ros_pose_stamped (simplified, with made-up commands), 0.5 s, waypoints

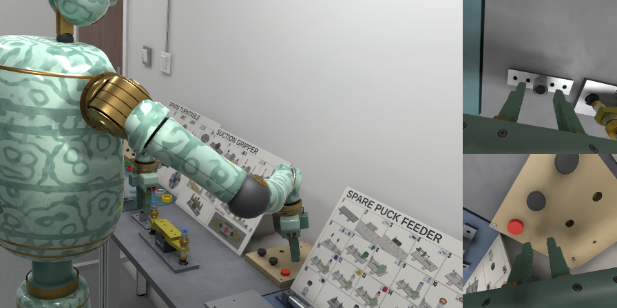R 522 -337 65, 14 -18 -97, 76 65 -1, 23. L 372 164 54, 0 0 -100, -18 -98 0, 42. Base. Camera -519 -1181 741, 65 70 -30, 75 -66 7
right_pose: {position: {x: 0.5225, y: -0.3366, z: 0.0650}, orientation: {x: 0.418, y: 0.901, z: -0.051, w: 0.102}}
right_gripper: {position: 0.0231}
left_pose: {position: {x: 0.3722, y: 0.1643, z: 0.0538}, orientation: {x: 0.996, y: -0.089, z: 0.000, w: 0.001}}
left_gripper: {position: 0.0425}
base: {forward: 0.0000, left: 0.0000, turn_left: 0.000}

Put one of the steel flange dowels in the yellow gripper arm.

right_pose: {position: {x: 0.5507, y: -0.3509, z: 0.0516}, orientation: {x: 0.421, y: 0.899, z: -0.050, w: 0.109}}
left_pose: {position: {x: 0.3717, y: 0.1639, z: 0.0542}, orientation: {x: 0.996, y: -0.090, z: 0.000, w: 0.001}}
